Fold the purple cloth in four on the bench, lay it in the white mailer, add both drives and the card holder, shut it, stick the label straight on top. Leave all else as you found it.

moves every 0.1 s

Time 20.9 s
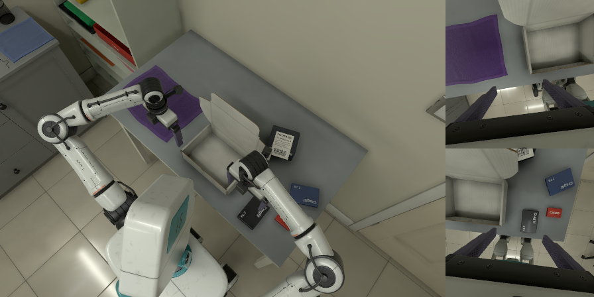C565 R519741317500600500572500430128e559686255 L447742379500600500572500430128e377686354

hold
R500498500 L500498500
R500493500e500493500 L500493500e500493500
R500486500e500485500 L500486500e500485500
R500480500e500480500 L500480500e500480500
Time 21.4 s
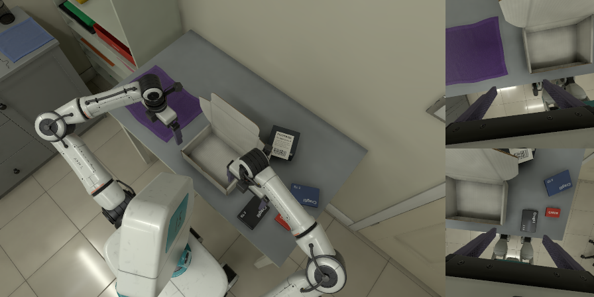C565 R519737317500600500572500430128e559683255 L447739379500600500572500430128e377683354

R500476500e499478500 L500476500e501478499
R500476500e499479500 L500476500e501478499
R500479500e500480500 L500479500e500480500
R500479500e500480500 L500479500e500480500
R500481500e500480500 L500481500e500480500
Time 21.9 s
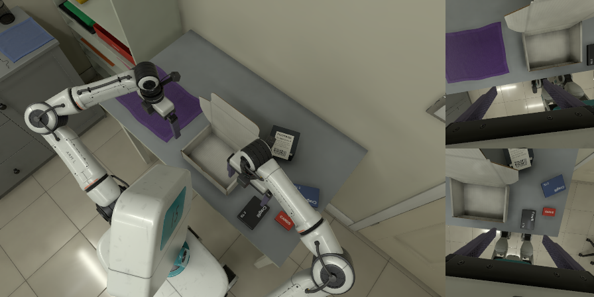C565 R519723317500600500571500430128e559671255 L447725379500600500571500430128e377671353

R500480500e500480500 L500480500e500480500
R500480500e500480500 L500480500e500480500
R500480500e500480500 L500480500e500480500
R500481500e500480500 L500481500e500480500
R500481500e500480500 L500481500e500480500
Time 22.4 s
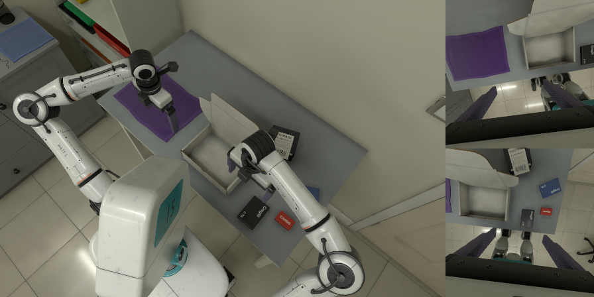C565 R519713317500600500572500430128e559660255 L447714379500600500571500430128e377660353

R500482500e501481500 L500482500e500481500
R500485500e502482500 L500485500e499483501
R500492500e502488500 L500492500e499489502
R500498500
hold
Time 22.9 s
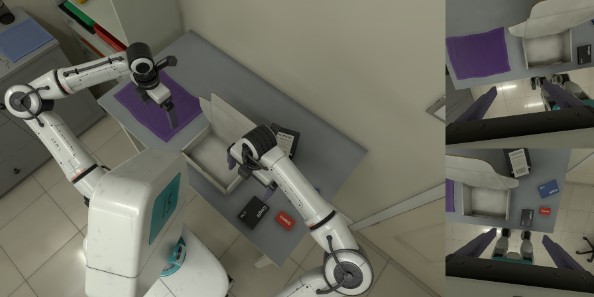C565 R519708317500600500572500430128e559653255 L447709379500600500572500430128e377652354

hold
hold
hold
L500499501
L499500507501497498500
L496502518502492495500
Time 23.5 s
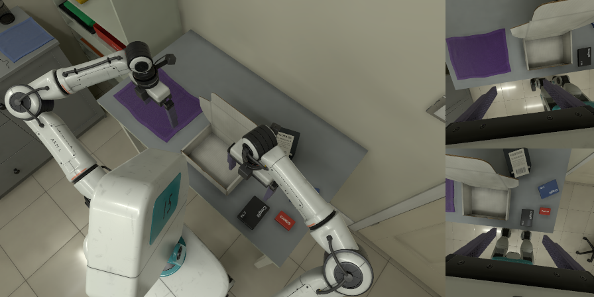C565 R519707317500600500572500430128e559653255 L447709380501600501573500431128e376653354

L493505530502487492500
L490509540503483489500
L487515548503479488500e481532503
L485522554503477487500e483537504
L485529557502476487500e486544506
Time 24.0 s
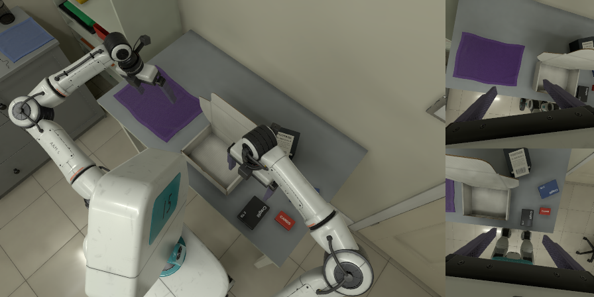C565 R519707317500600500572500430128e559653255 L441716403520598509590485459128e367669356

L487538556501475488500
L491546552500476490500
L499551546500479491500e505553512
L507553539500482493500e511553514
L513551533500485495500e517544513
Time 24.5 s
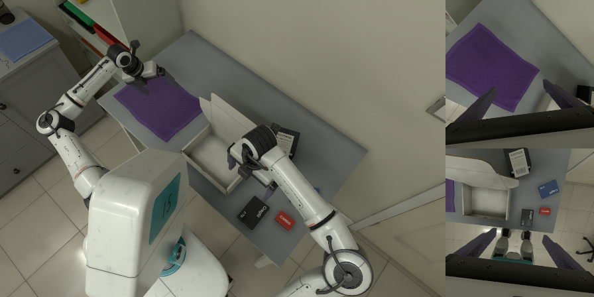C565 R519707317500600500572500430128e559653255 L439744431534592519594465501128e368697362

L520543526500489497500e520534512
L520538518500492499500e519525510
L519528513501494499500
L514518509501496499500
L508509504
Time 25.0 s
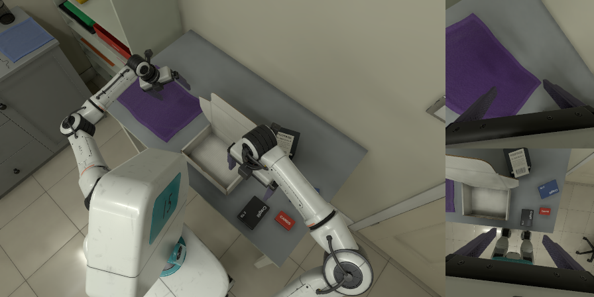C565 R519707317500600500572500430128e559653255 L448760439534591523592463513128e377711367

L503503501
hold
hold
R500509505500507500500 L507503499499498502460
R501519510500513500460 L514508497497496504460
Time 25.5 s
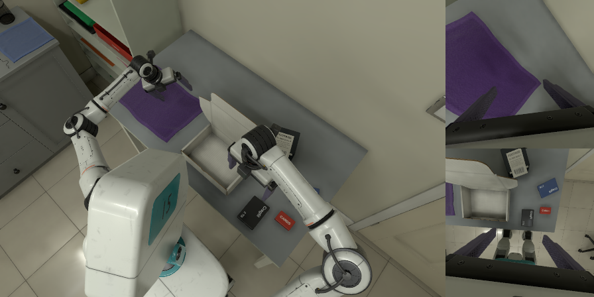C565 R519710319500600500566500425128e559653256 L450761439531592523592465515128e379712368

R502524512500516500460 L522513495495495505460
R501524513501518500460 L526515493494494506500
R501524513501518500460 L527515493494493506500
R502525513501517501460 L525514494495493506460
R501525513501517501460 L521513495496494505460
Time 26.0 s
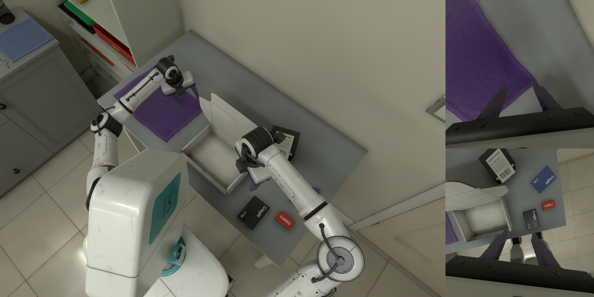C565 R520722325499600501541501409065e559657260 L463768436520597516593476528071e397720373

R501524513501518500473 L515510496497496504467
R500524513501518500500e496505509 L508505498
R500525513501518501500e496505509
R501524513501518501500 L500500500500500500500
R501524513501517500500
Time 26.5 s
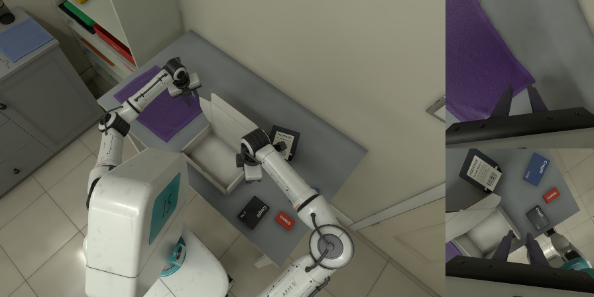C565 R520737333499600502504502400038e557661266 L467771434515598514593481532038e404721374

R501525513501517500500
R501524513500518501500
R501522512500516501500
R501519510501514500500
R501511506501508500500
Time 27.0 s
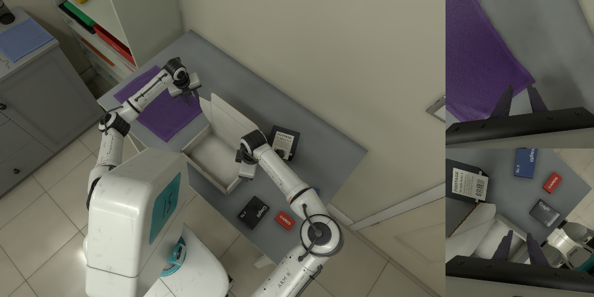C565 R521749339499600502476502403038e554667272 L467771435515598514593481532038e404721374

R500503502
hold
hold
hold
R500500500 B498500505
B496500513
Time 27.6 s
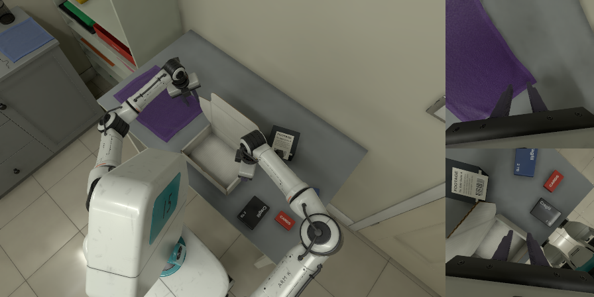C565 R520750340499600503475502403038e554667272 L466771434515598514593481533038e403721374

B492500523
R499500500 L498500500 B489500533
B486499542
B484499549
R499500500 B482499556
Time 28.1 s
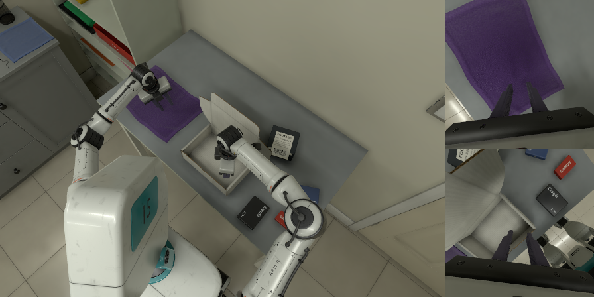C565 R501750344498600503491502400038e546667281 L432771428513598516586481547038e382721361

L499500500 B480499563
L498500500500499500500 B477499568
B476499573
L500499499 B475498576
B474498578
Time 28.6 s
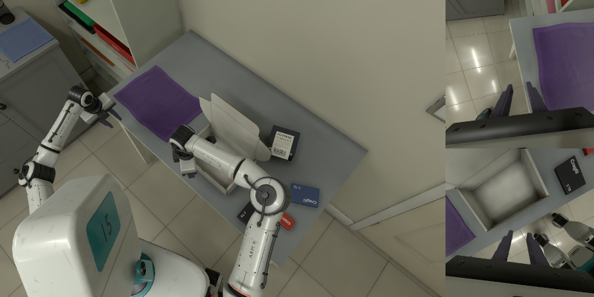C565 R466750343498600502518502402038e527668295 L376771406508598519570481569038e348721328

R500499500 B474498579
B474498579
B475498578
B476498575
B477498572
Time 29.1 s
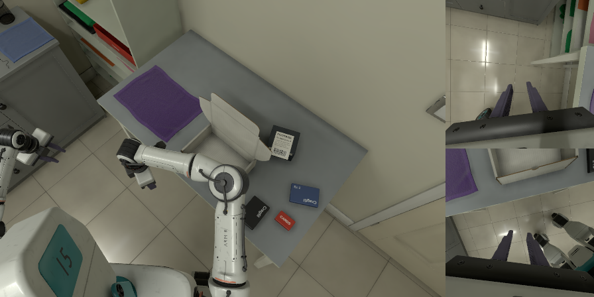C565 R430750331497600501546502411038e503667304 L326771365502598521546480587038e322721282

B478499567
B480499561
B482499554
L501500501 B484499547
B487500539
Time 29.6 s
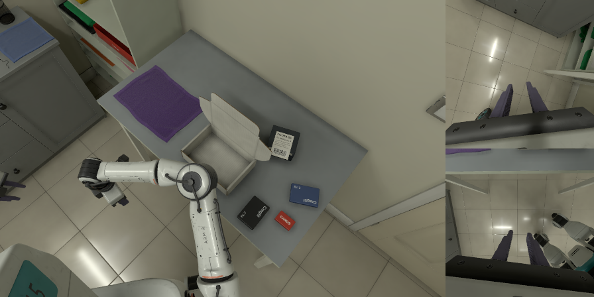C565 R407750316497600501564502423038e483667305 L299771327498598521527480594038e312721243

B490500530
R501501501 B493500521
L501500501 B497500512
L501500502500501500500 B501500503
B509500499
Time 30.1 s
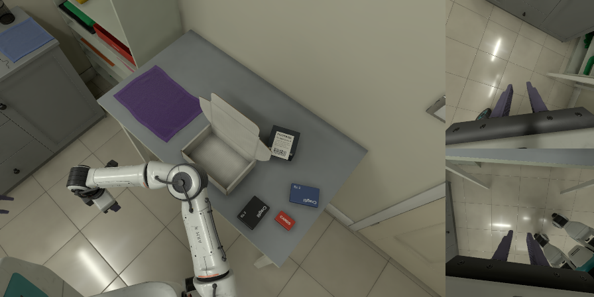C565 R402750313497600501568503427038e478667305 L293771318497598521522480595038e310721232

R501500501 B519500499
B530500500
B540500501
B548500501
B554500500
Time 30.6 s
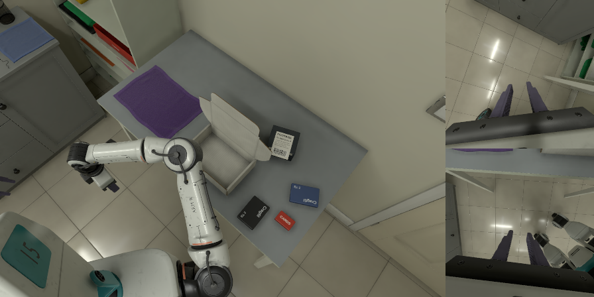C565 R398750333497600501568503427038e474667322 L289771338497598521522480595038e306721249

B560500500
B564500500
B565500500
B565500500
B564500500
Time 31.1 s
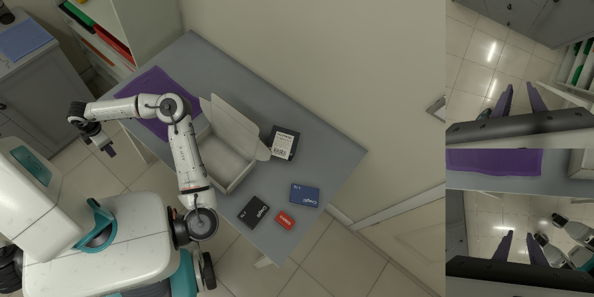C565 R390750364497600500568503427038e466667356 L281771369497598521522480595038e298721283

B561500500
B555500500
B549500500
B541500500
B532500500
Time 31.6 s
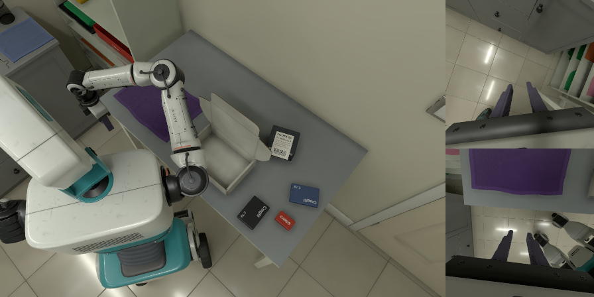C565 R384750393497600500568502427038e459667385 L275771398497598521522481596038e292721312

B522500500
B511500500
B503500497
B499500488
B499500476
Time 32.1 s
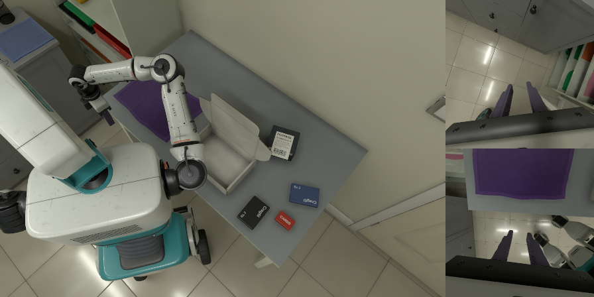C565 R385750399497600501566502425038e459667390 L276771407497598521525480595038e291721320

L502500501 B500500464
R501500501500501500500 B501500453
L501500501 B501500444
R501500500 B500500436
B500500430
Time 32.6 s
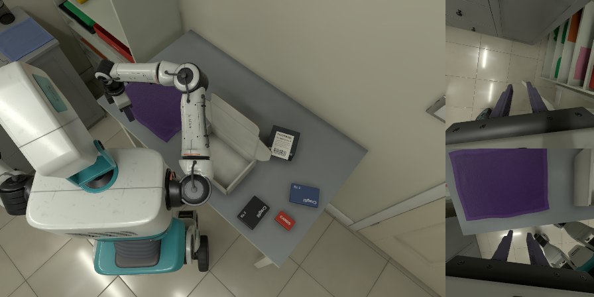C565 R408750404497600501549502413038e477667381 L303771435502598521544480588038e298721344

L501500500 B500500427
B500500425
B500500425
B500500428
B500500433
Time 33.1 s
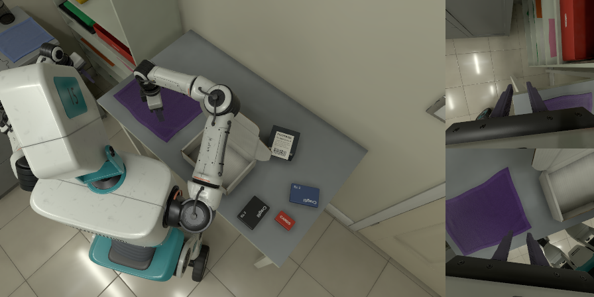C565 R439750404497600502522503403038e499667362 L347771462507598520567481572038e317721376

R500500500 B500500440
B500500448
L499500500 B500500458
R499500500 B500500469
L498500500 B500500482
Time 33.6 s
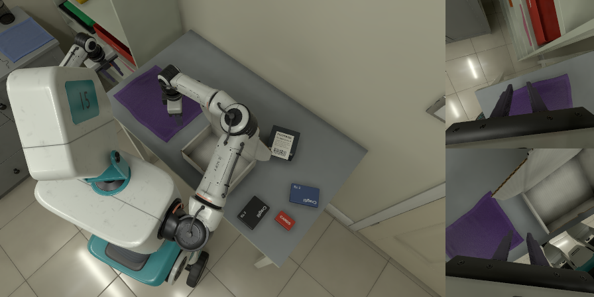C565 R456750399498600502507503400038e510667346 L375771471510598518577481561038e334721394

B500500493
R499500500 L498500500
hold
hold
hold
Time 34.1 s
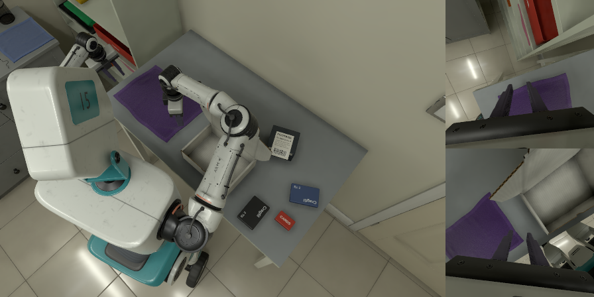C565 R457750399498600502505502400038e510667345 L376771472511598518578480560038e335721395

R499508505500506500500 L507504501498498501500
R498516510500512501500 L514509501496496503500
R498521513500514501500 L522512502495495504500
R498522514500516501500 L527513503494494505500
R498522514500517501500 L529514503494493506500
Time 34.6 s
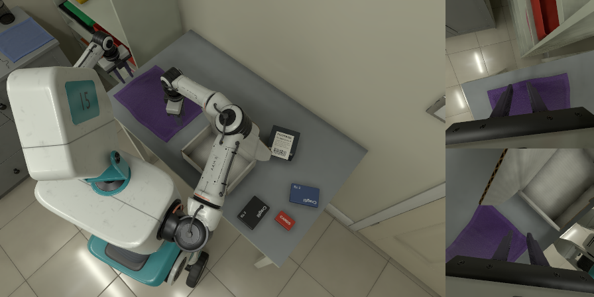C565 R456759404497600502481502402038e507672348 L387777473503599510573491568038e347722400

R498521514500516501500 L527514504494493506500
R497521514500516500500 L521512503495495505500
R497521515501516500500 L514510501497497503500
R497520514501516501500 L506507501
R498520514500516501500
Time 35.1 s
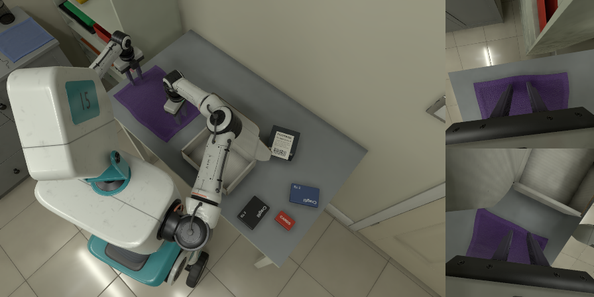C565 R455771412497600503452501412038e501681352 L395782474496600503569500573038e364720405

R497521514500516501500
R497522513500516501500
R498521511501514501500
R499518509501510500500
R499511505500505500500
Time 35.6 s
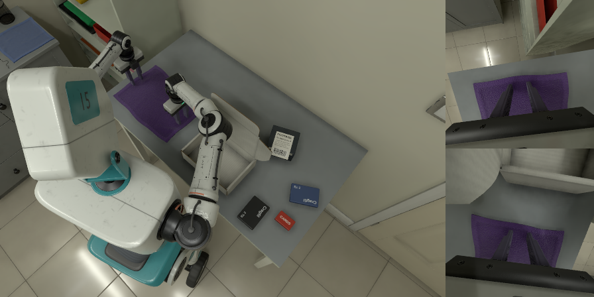C565 R454782418496600503432500427038e494690355 L395782474496600504569500573038e364720405

hold
hold
hold
R501501500 L500501500
R500508500 L501507500
R500515500 L501510500
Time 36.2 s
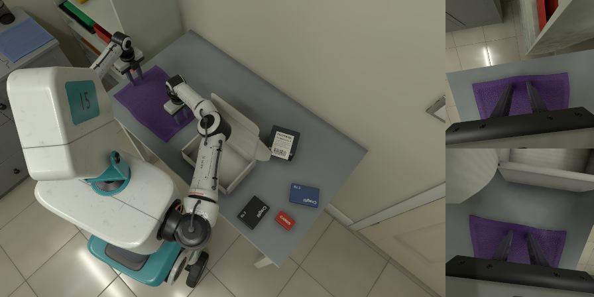C565 R454785418496600503432500427038e493692355 L395784474496600504569500573038e364720405

R499513500 L501505500
R500508500
R500507500500501500500 L500501500
R500506500500501500490 L500503500500500500462
R500505500500500500490
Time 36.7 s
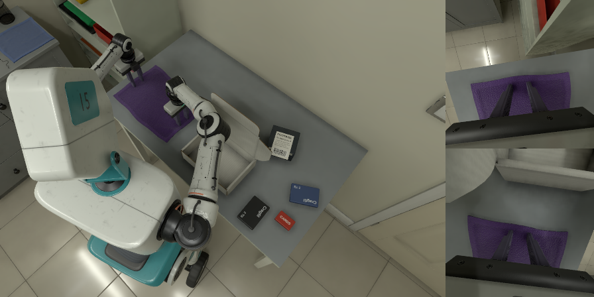C565 R454785418497600503431500427038e492693355 L395785474496600504569500573038e364721404

R500504500500500500490 L500502501
L500503501
hold
R500504500500500500490
R500504500500500500490 L499503500
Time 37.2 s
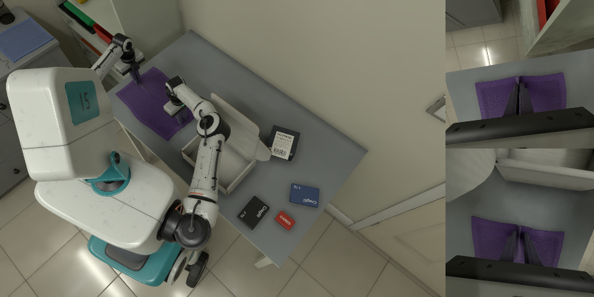C565 R454785418496600504431500427019e492693355 L395785474496600504569499572004e364721404

R500504499500500500491
R500504499500500500491
R500504500500500500491 L499504500
hold
R501504499499500500494
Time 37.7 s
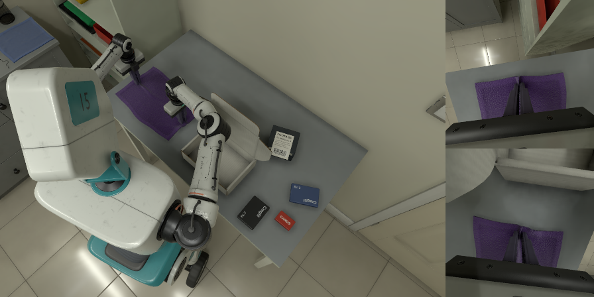C565 R454785419496600504431500427011e493693355 L395785474497600504569499572004e364721404

R500505499499500500495
R500505499
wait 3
R500504499500500500490
L499503500
hold
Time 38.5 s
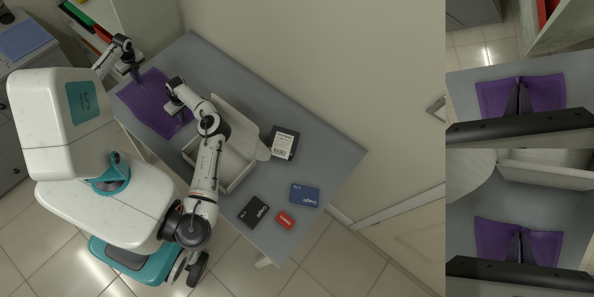C565 R454785419496600504431501427005e493693355 L395785474497600504569499572004e364721404

hold
R499505499 L499504500
hold
hold
R500492499 L499491500
R500478499 L499477500
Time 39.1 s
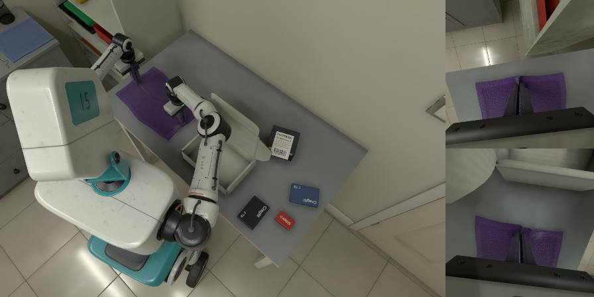C565 R454784418496600504431500427004e493692355 L395784474496600504569500572004e364721404

R500463499 L500462500
R500453499 L500453500
R501451499 L500451500
R500453500 L500453500
R500457500 L499457500
